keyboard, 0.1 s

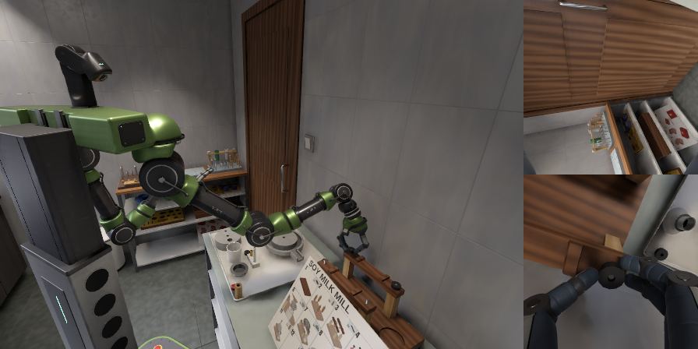R 350 630 807, -1 100 0, -78 -1 63, 24, tips 0 -21 143, 12 18 145, -12 22 145. L -304 554 1257, 66 33 67, -26 94 -20, 126, tips 0 103 127, 12 -102 129, -12 -102 129. Base. Camera 805, 0 36 93, 100 1 0

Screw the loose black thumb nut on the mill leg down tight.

R> q10 x8 thumb 0 7 -3 index 0 -6 -2 middle 0 -6 -2
